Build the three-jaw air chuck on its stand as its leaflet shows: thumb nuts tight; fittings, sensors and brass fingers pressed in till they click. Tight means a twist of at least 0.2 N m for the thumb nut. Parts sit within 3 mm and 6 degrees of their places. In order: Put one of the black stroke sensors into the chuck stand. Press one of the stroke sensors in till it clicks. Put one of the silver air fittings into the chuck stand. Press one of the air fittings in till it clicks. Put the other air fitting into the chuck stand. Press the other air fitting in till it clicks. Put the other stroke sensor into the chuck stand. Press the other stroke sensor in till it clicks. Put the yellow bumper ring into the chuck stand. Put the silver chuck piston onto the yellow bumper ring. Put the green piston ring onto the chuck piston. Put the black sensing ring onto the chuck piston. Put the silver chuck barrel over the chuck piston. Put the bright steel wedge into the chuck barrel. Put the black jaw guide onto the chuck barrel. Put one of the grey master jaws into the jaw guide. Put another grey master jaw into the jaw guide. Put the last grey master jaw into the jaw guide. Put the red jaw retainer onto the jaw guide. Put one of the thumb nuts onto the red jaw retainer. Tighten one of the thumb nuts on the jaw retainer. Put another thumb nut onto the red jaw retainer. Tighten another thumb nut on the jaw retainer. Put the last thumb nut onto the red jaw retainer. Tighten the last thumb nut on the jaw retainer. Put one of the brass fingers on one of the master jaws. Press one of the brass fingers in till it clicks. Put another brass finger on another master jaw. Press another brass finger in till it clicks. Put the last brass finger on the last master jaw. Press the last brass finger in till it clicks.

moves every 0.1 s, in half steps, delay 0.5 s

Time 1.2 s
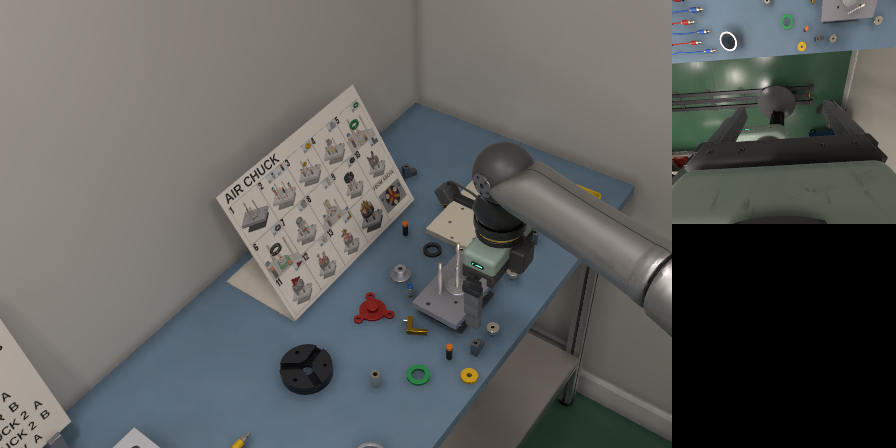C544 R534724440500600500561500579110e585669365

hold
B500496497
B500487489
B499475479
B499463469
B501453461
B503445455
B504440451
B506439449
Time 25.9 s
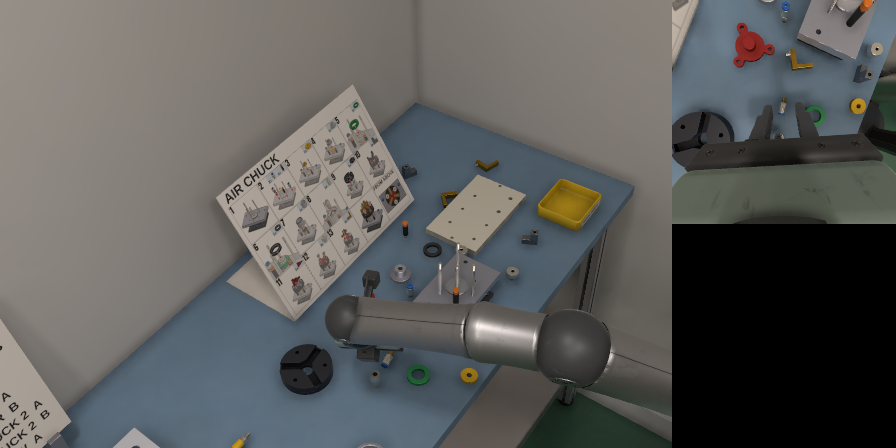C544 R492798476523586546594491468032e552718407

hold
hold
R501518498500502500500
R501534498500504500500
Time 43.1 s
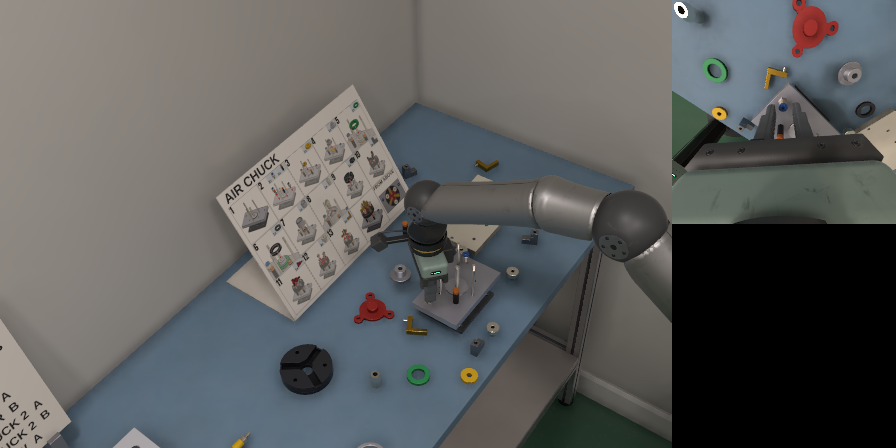C544 R514792501500600500482500598021e579701448

R500514500
R500516500
R500522500
R500528500
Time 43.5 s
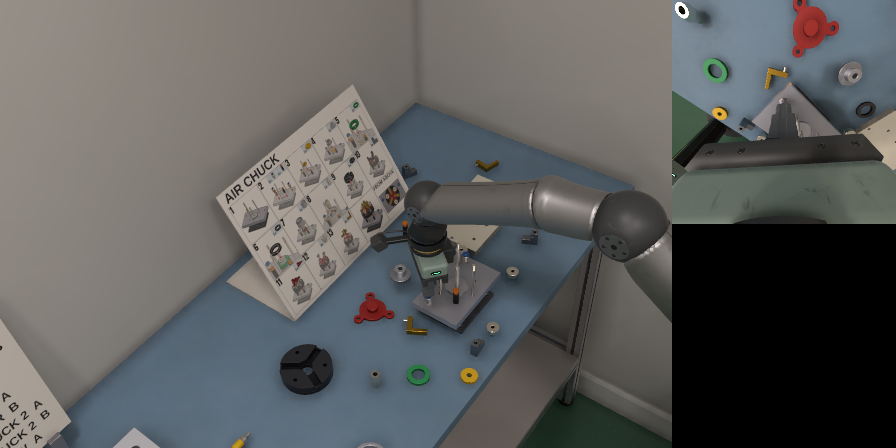C544 R514793501500600500482500598000e579701448

R500530500e488510497
Re488510497
R500524500
R500516500
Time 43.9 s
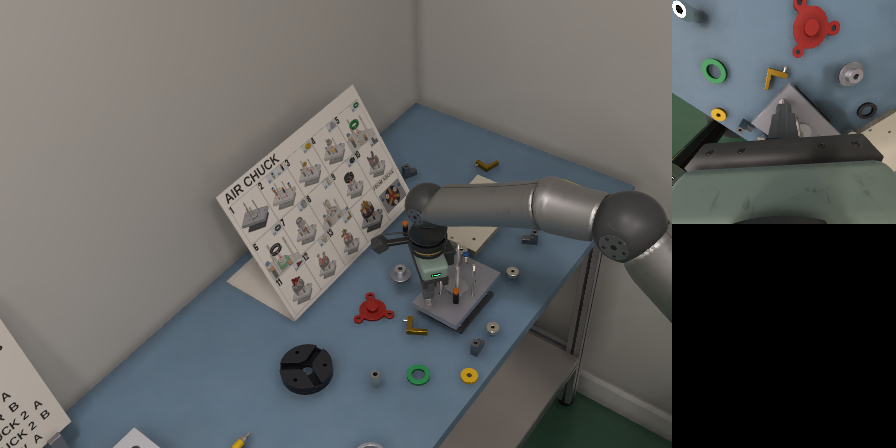C544 R514793501499600500482500598000e579701448

R500506500
R500498500
R500494500
hold
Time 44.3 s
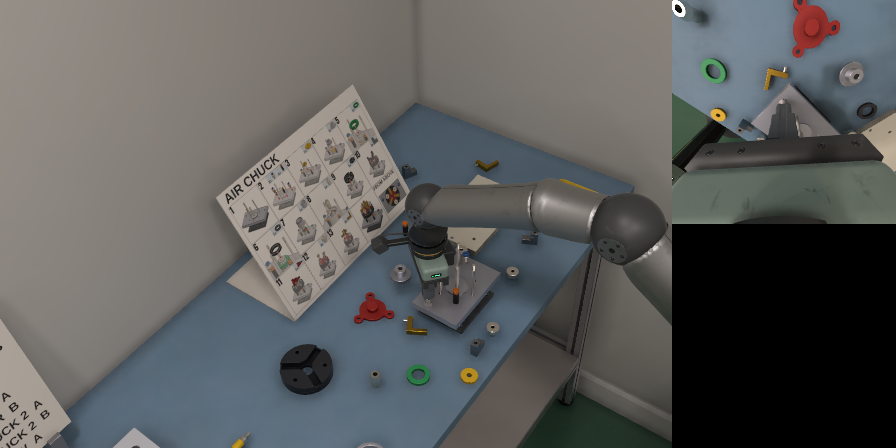C544 R514794501499600500482500598000e578701447

hold
hold
R497484508502504501500
R497472520503510502528
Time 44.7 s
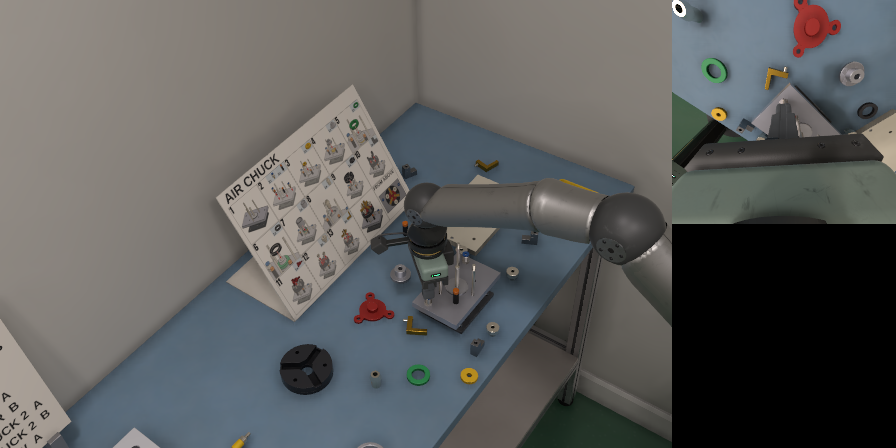C544 R514793501500600500482500598000e579701447

R495478546507522507500
R488492575510536514500
R485502596511548516500
R484506605512552519500
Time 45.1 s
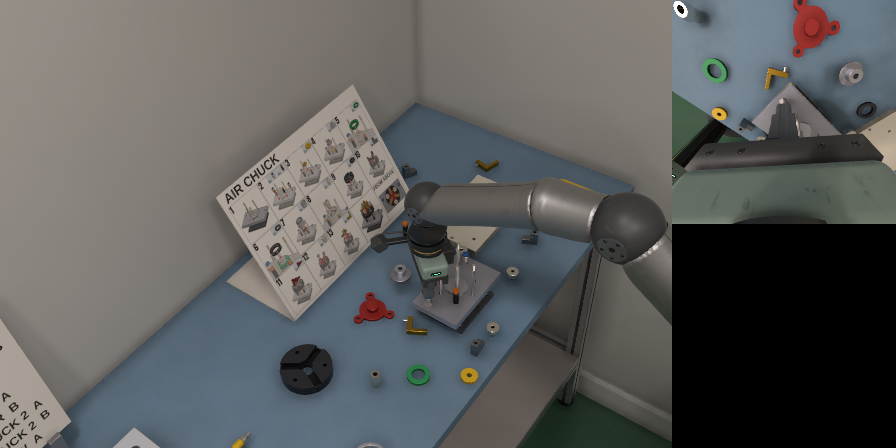C544 R514792502499600500483499599000e579701447

R482508609511552524500
R483506610510554525500
R483506610509554527500
R484506608506550528500
